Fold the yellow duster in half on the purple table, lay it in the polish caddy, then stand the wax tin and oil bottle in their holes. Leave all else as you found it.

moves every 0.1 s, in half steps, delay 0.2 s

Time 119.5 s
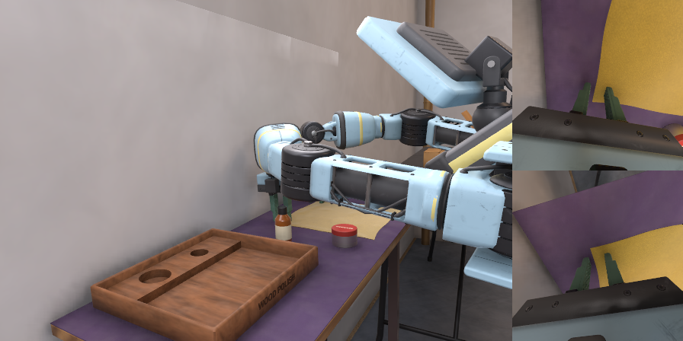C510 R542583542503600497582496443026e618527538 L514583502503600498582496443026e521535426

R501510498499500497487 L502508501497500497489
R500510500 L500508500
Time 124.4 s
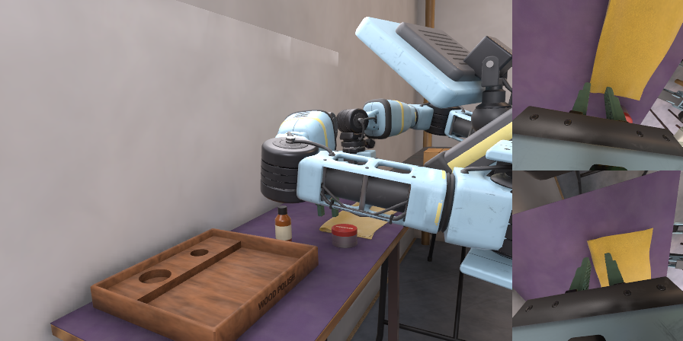C510 R569574524504600497582495443027e641522548 L542575482505600497582494444026e513530411

hold
hold
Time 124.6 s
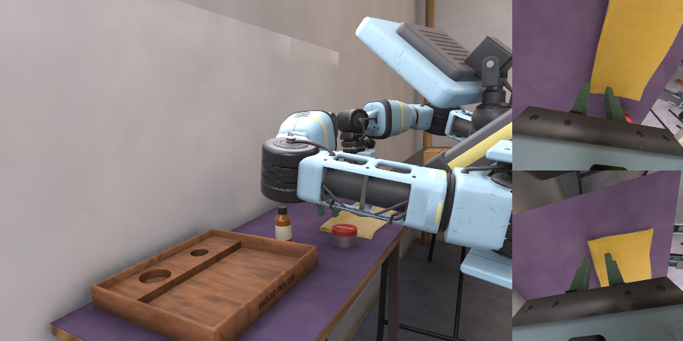C510 R569574524504600497582495443027e641522548 L542575482505600497582494444026e513530412

hold
R500506504 L497506501
R500516511 L490516503
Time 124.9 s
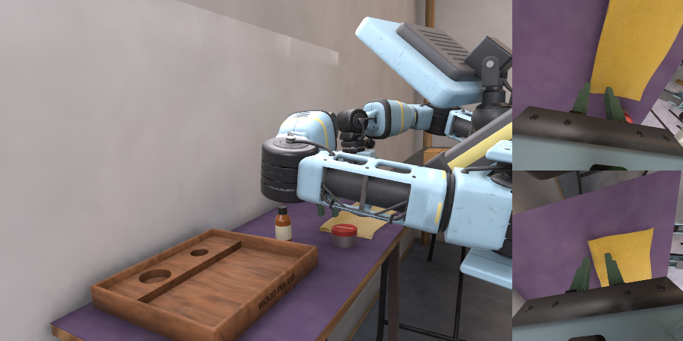C510 R569574524504600497582495443027e641522548 L542575482505600497582494444026e513530412

R499524513500498500500 L488524504499500502500
R498528510 L490528504
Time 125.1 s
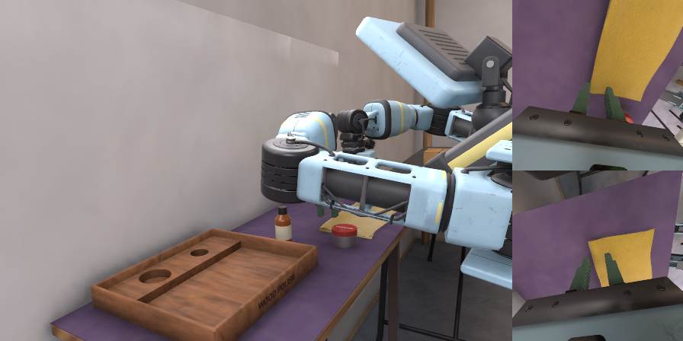C510 R569575524504600497582495443027e641522548 L541576483505600497582495444026e512530412

R500526506 L495526502
R501526503 L497526501
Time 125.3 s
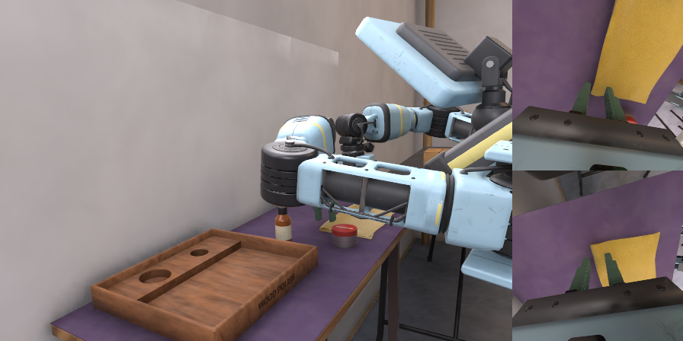C510 R569578526504600497583495444027e641524549 L540578483504600497582495444026e512532412

R500520500 L500520500
R500514500 L500514500
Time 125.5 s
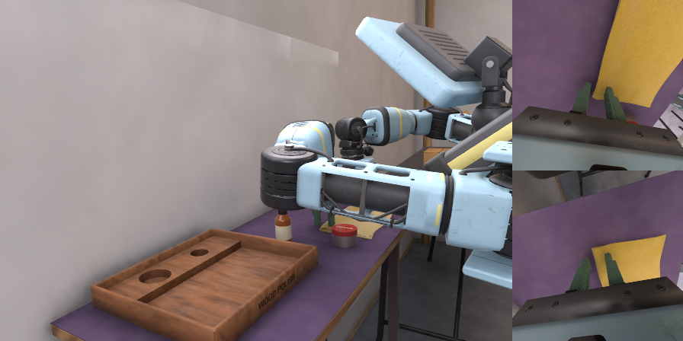C510 R569581526504600497583495444027e641525549 L539581483504600497582495444026e512533412

R502512501 L500510500
R500510500
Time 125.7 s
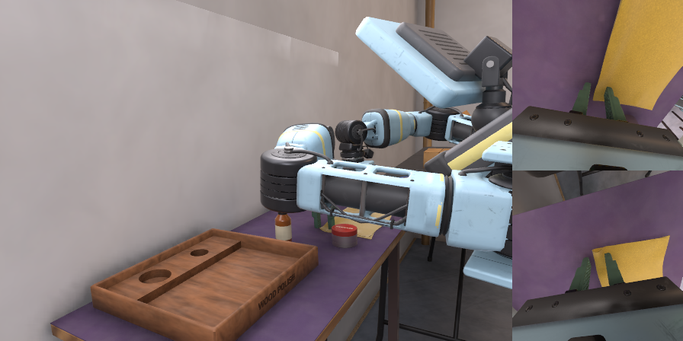C510 R569582526504600497583495444027e641526549 L539583483504600497582495444026e512535412

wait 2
R500508500500500500491 L500508500500498500492
L502508501
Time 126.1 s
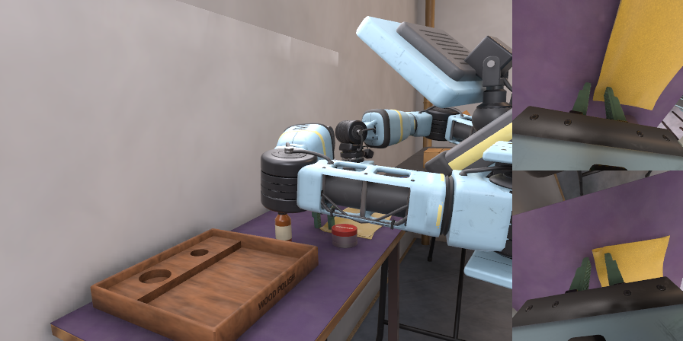C510 R569582526504600497583495444027e641527549 L539583483504600497582495443026e512535412

R498508499502500501487 L502508501500500500485
R497508501 L497508501
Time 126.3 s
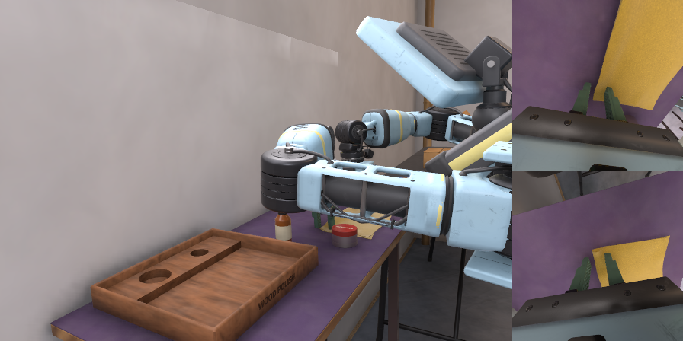C510 R569582526505600497583495444019e641527549 L540583483504600497583495444019e512535412

R499508502500500500495 L498508499500500500494
R499508502499500502495 L499508502500500500494
